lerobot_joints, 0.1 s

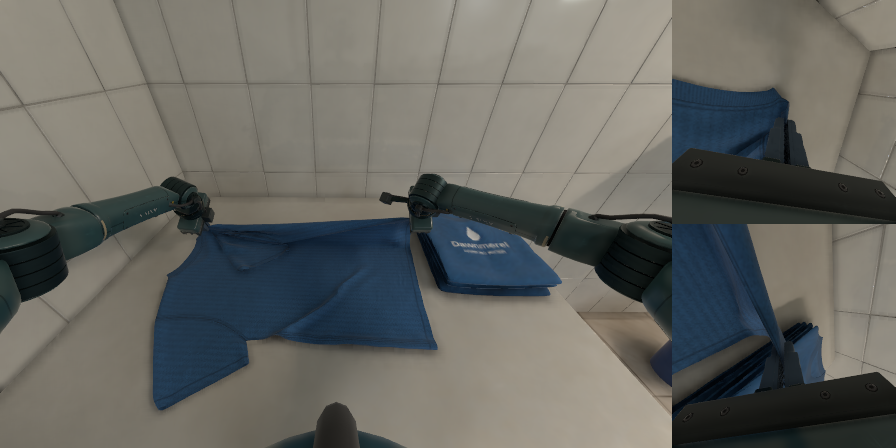R joints 82 33 -90 76 -133 66 -31, 678 -223 908, 63 -17 -76, 77 -3 64, 4. L joints 84 33 -103 42 -102 48 -71, 715 408 857, 51 21 -84, 86 -3 51, 3. Torso joints 358. Base. Head 0 36. Camera 117 0 1302, 81 0 -59, 0 -100 0
{"right_j1.pos": 82.5, "right_j2.pos": 32.7, "right_j3.pos": -90.1, "right_j4.pos": 76.4, "right_j5.pos": -132.9, "right_j6.pos": 66.4, "right_j7.pos": -30.6, "right_grip.pos": 3, "left_j1.pos": 84.3, "left_j2.pos": 33.4, "left_j3.pos": -103.0, "left_j4.pos": 41.5, "left_j5.pos": -102.1, "left_j6.pos": 48.3, "left_j7.pos": -70.7, "left_grip.pos": 3, "t1.pos": 358.2, "forward.pos": 0.0, "left.pos": 0.0, "turn_left.pos": 0.0, "pan.pos": 0.1, "tilt.pos": 36.0}

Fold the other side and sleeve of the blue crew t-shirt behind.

{"right_j1.pos": 81.3, "right_j2.pos": 33.3, "right_j3.pos": -90.9, "right_j4.pos": 78.6, "right_j5.pos": -136.1, "right_j6.pos": 66.2, "right_j7.pos": -27.3, "right_grip.pos": 2, "left_j1.pos": 83.1, "left_j2.pos": 31.0, "left_j3.pos": -102.0, "left_j4.pos": 36.7, "left_j5.pos": -100.5, "left_j6.pos": 48.2, "left_j7.pos": -73.3, "left_grip.pos": 1, "t1.pos": 358.2, "forward.pos": -0.1, "left.pos": 0.0, "turn_left.pos": 0.0, "pan.pos": 0.2, "tilt.pos": 36.1}
